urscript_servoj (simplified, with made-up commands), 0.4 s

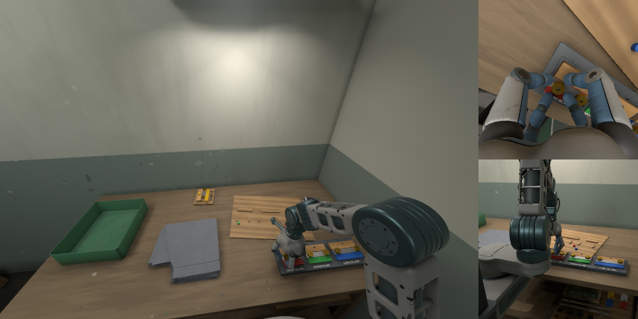R joints 93 -106 20 122 0 38 115, 372 -95 57, 0 0 -100, -23 -97 0, 33, tips 0 -26 157, 26 0 157, 0 26 157, -26 0 157. Torso joints 574. Base. Camera 28 152 769, 85 -10 -52, -12 -99 0
servoj([1.6274, -1.8421, 0.3462, 2.1254, -0.0009, 0.6680, 2.0152])
rq_move(203)
set_thumb([0.000, -0.026, 0.157])
set_index([0.026, 0.000, 0.157])
set_middle([0.000, 0.026, 0.157])
set_ring([-0.026, 0.000, 0.157])
set_torso([0.574])
set_base([0.000, 0.000, 0.0000])

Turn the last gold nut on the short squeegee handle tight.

servoj([1.5453, -1.7688, 0.3111, 2.1824, -0.0035, 0.6461, 1.1172])
rq_move(201)
set_index([0.027, 0.000, 0.158])
set_middle([0.000, 0.027, 0.157])
set_ring([-0.027, 0.000, 0.157])
set_base([0.000, 0.000, -0.0004])
